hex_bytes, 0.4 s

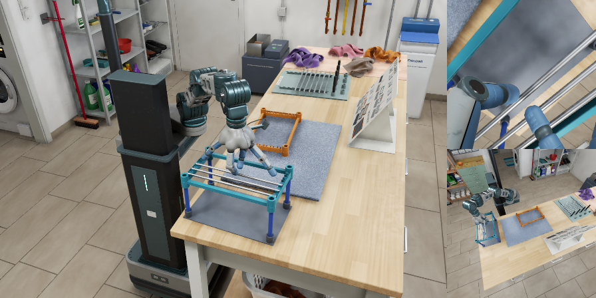R 16 739 1023, 0 100 0, -43 0 -90, 16, tips 0 -16 157, 119 0 142, 0 19 156, -118 0 143. Base. Camera 1812, -2 55 84, 100 4 0

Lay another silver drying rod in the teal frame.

8018027CB800800800E368008008008288007E88007F980F7E48007E4800800800
